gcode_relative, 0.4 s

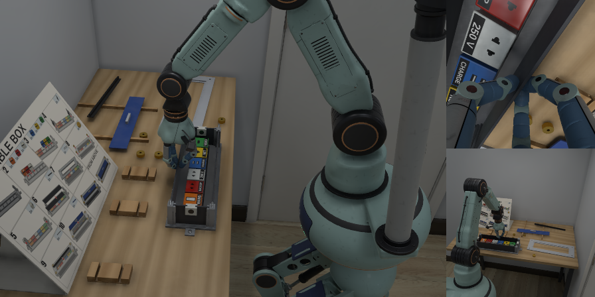R 394 -50 861, -2 -1 -100, 100 -2 -2, 0, tips 0 -10 146, 5 4 145, -4 4 145. Base. Camera 281 896 1620, -1 -80 -59, -100 -3 6

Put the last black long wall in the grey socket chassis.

G91 G1 X0.1 Y-0.3 Z-0.7
M100 (thumb) 0.0 -26.2 16.1
M100 (index) 29.7 17.2 25.2
M100 (middle) -29.2 17.5 26.2
